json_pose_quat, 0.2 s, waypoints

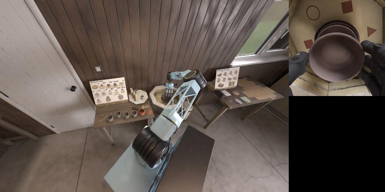R 313 -793 130, 0 -1 -100, -57 82 -1, 101, tips 0 -64 176, 30 51 178, 0 60 178, -30 53 178. Base. Head -52 46. Camera -11 139 1031, 43 -55 -72, -79 -61 0
{"arm": {"position": [0.313, -0.793, 0.130], "rotation": [0.003, 0.300, -0.954, 0.005], "gripper": 0.101, "thumb": [0.000, -0.064, 0.176], "index": [0.030, 0.051, 0.178], "middle": [0.000, 0.060, 0.178], "ring": [-0.030, 0.053, 0.178]}, "base": [0.000, 0.000, 0.000], "head": [-0.913, 0.803]}

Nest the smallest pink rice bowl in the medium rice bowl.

{"arm": {"position": [0.313, -0.793, 0.125], "rotation": [0.003, 0.299, -0.954, 0.005], "gripper": 0.086, "thumb": [0.000, -0.056, 0.176], "index": [0.030, 0.048, 0.178], "middle": [0.000, 0.053, 0.178], "ring": [-0.030, 0.049, 0.178]}}
